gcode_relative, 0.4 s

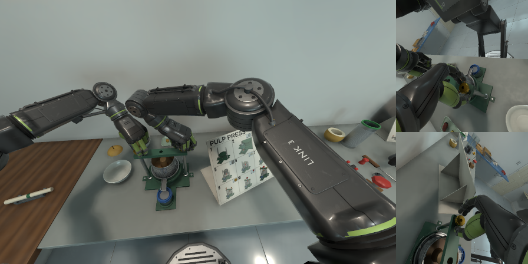R 455 27 226, 0 -1 -100, -18 -98 1, 36, tips 14 21 124, 23 72 125, 6 73 125, -10 40 66, -21 39 59. L 453 202 222, -1 0 -100, 66 75 -1, 36, tips 15 -21 124, 24 -72 125, 7 -73 125, -10 -40 66, -22 -39 59. Base. Camera 107 -4 624, 73 -6 -68, -8 -100 0

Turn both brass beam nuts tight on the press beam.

T1 G91 G1 X0.2 Y-0.5 Z-0.6 A0.2 B-0.2 C40.6 S35.8
T1 M100 (little) -0.5 0.0 1.0
T2 G91 G1 X-0.1 Y0.6 Z-0.2 A0.0 B-0.1 C37.1 S36.2
